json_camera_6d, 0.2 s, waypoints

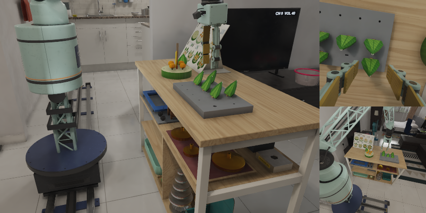R 228 -207 1088, 6 90 44, -28 -41 87, 73. Camera 1119, 0 -92 -40
{"arm": {"position": [0.228, -0.207, 1.088], "rotation": [-0.960, 0.170, -0.224, -0.276, -0.408, 0.871], "gripper": 0.073}}

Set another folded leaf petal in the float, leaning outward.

{"arm": {"position": [0.232, -0.192, 1.091], "rotation": [-0.957, 0.174, -0.230, -0.282, -0.389, 0.877], "gripper": 0.073}}
